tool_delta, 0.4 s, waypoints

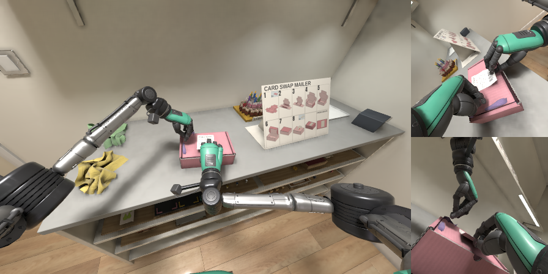R 8 397 386, 0 57 82, -1 -82 57, 0, tips 16 41 124, 22 51 125, 4 53 125, -13 47 121, -27 51 109. L -81 386 435, 3 100 1, -96 3 -28, 0, tips 14 -55 119, 22 -47 124, 4 -50 125, -13 -51 121, -28 -53 109. Base. Head -6 33. Camera 492, 1 66 75, 100 -1 0

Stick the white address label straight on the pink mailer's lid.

R500500500500500500500t501511496i499493497m500498499r501499499l500501500 L507490523500500499500t506476484i497519490m501511494r500500500l500500500 E501500
